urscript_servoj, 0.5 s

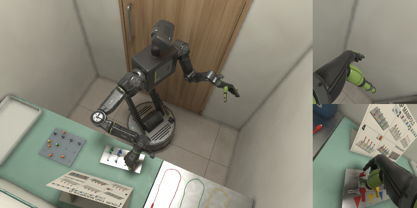R joints 32 79 -42 108 42 -97 108, 393 -526 63, 0 -1 -100, 12 -99 1, 15, tips 15 25 124, 16 67 126, 7 44 67, -10 42 60, -22 40 55. L joints 15 13 -3 131 -13 -87 98, 522 278 184, 82 -30 -49, -29 -95 9, 96, tips 15 12 123, 21 -106 124, 4 -106 125, -13 -107 122, -28 -104 102. Torso joints 470. Base. Camera 757 -723 1542, -35 36 -86, 68 74 3
servoj([0.5664, 1.3735, -0.7384, 1.8825, 0.7385, -1.6843, 1.8898]) # right
rq_move(215) # right
set_thumb([0.015, 0.025, 0.124]) # right
set_index([0.016, 0.067, 0.126]) # right
set_middle([0.007, 0.044, 0.067]) # right
set_ring([-0.010, 0.042, 0.060]) # right
set_little([-0.022, 0.040, 0.055]) # right
servoj([0.2608, 0.2193, -0.0460, 2.2782, -0.2218, -1.5154, 1.7073]) # left
rq_move(0) # left
set_thumb([0.015, 0.012, 0.123]) # left
set_index([0.021, -0.106, 0.124]) # left
set_middle([0.004, -0.106, 0.125]) # left
set_ring([-0.013, -0.107, 0.122]) # left
set_little([-0.028, -0.104, 0.102]) # left
set_torso([0.470])
set_base([0.000, 0.000, 0.0000])

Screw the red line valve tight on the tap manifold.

servoj([0.3856, 1.7554, -0.8394, 1.9432, 0.8761, -0.7144, 1.1967]) # right
rq_move(218) # right
set_thumb([0.015, 0.026, 0.125]) # right
set_middle([0.006, 0.043, 0.074]) # right
set_ring([-0.010, 0.040, 0.066]) # right
set_little([-0.021, 0.038, 0.058]) # right
servoj([0.2625, 0.2191, -0.0466, 2.2737, -0.2219, -1.5141, 1.7075]) # left
set_base([0.000, 0.000, 0.0002])
